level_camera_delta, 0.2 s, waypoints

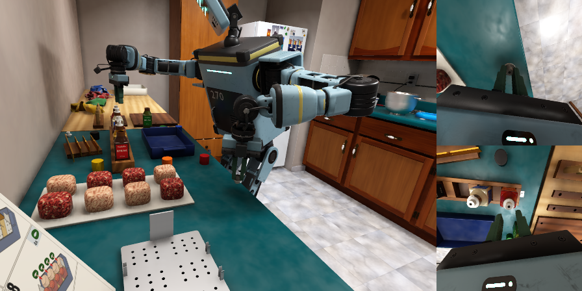R -455 203 1153, -2 100 1, -67 -2 74, 28. L 84 323 675, -1 100 1, 99 1 -12, 14. Base. Camera 378, 2 32 95, 100 -7 0

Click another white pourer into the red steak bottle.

R553493558502430500540 L408449525500502499494 B500500500
